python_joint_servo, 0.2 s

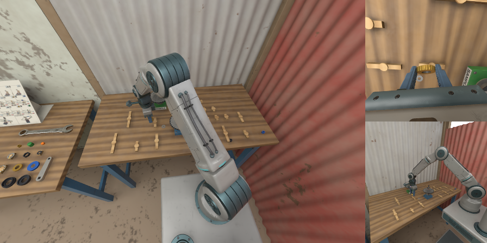R joints -29 44 1 92 -1 44 -68, 549 284 81, 1 0 -100, 99 16 1, 41. Torso joints 568. Base. Head -7 52. Camera -2 141 732, 61 -7 -79, -12 -99 0
arm.servo_j([-0.511, 0.764, 0.022, 1.598, -0.022, 0.773, -1.188])
arm.gripper.move(0.041)
torso.move(0.568)
base.move(0.000, 0.000, 0.000)
head.move(-0.119, 0.914)

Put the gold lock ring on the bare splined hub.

arm.servo_j([-0.464, 0.655, 0.048, 1.646, -0.038, 0.834, -1.344])
arm.gripper.move(0.029)
